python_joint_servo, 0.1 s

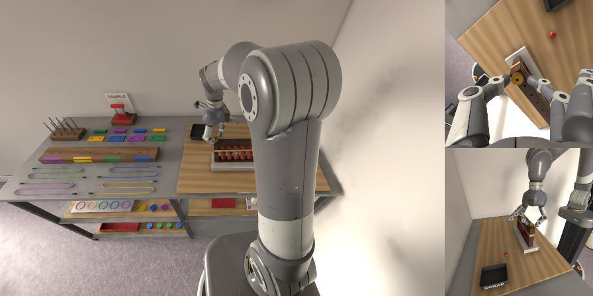R joints -15 17 -6 103 -18 71 32, 564 88 215, 0 0 -100, 72 -69 0, 34, tips 0 -30 175, 30 121 161, 0 28 178, -30 125 156. Torso joints 757. Base. Camera 17 145 773, 65 -10 -76, -15 -99 0
arm.servo_j([-0.266, 0.295, -0.112, 1.794, -0.306, 1.239, 0.561])
arm.gripper.move(0.034)
arm.move_thumb(0.000, -0.030, 0.175)
arm.move_index(0.030, 0.121, 0.161)
arm.move_middle(0.000, 0.028, 0.178)
arm.move_ring(-0.030, 0.125, 0.156)
torso.move(0.757)
base.move(0.000, 0.000, 0.000)

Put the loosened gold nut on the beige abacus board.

arm.servo_j([-0.320, 0.297, -0.177, 1.795, -0.284, 1.240, 0.960])
arm.move_thumb(0.000, -0.029, 0.175)
arm.move_index(0.030, 0.125, 0.156)
arm.move_middle(0.000, 0.028, 0.177)
arm.move_ring(-0.030, 0.126, 0.156)
